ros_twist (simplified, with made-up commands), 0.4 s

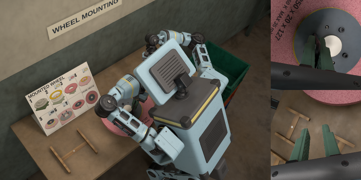R 423 -183 203, -36 41 -84, 88 46 -16, 24. L 354 78 162, -6 36 -93, 99 17 1, 6. Base. Camera -182 931 1733, 31 -49 -81, -79 -61 6

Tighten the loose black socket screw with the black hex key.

right_twist: {linear: {x: 0.000, y: 0.000, z: 0.000}, angular: {x: 0.00, y: 0.00, z: 0.00}}
right_gripper: {position: 0.024}
left_twist: {linear: {x: 0.002, y: -0.006, z: -0.003}, angular: {x: 0.00, y: 0.00, z: 0.00}}
left_gripper: {position: 0.000}
cmd_vel: {linear: {x: 0.000, y: 0.000}, angular: {z: 0.000}}
